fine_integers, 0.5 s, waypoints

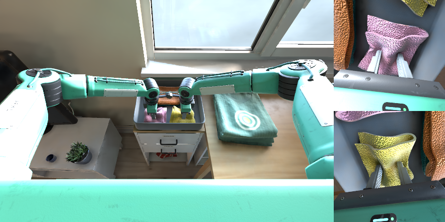R 584 -96 786, -1 0 -100, 100 -1 -1, 36. L 584 74 784, 1 0 -100, -100 1 -1, 36. Base. Head 0 54. Camera 129 0 1454, 58 0 -81, 0 -100 0
58411,-9567,78567,-22345,-22047,145,3590,58377,7392,78430,-22137,22250,-117,3587,0,0,0,-4,9481

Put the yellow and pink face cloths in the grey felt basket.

58391,-9585,78336,-22379,-22080,71,5181,58361,7385,78217,-22142,22262,-109,5164,-3,-13,1,-9,9480
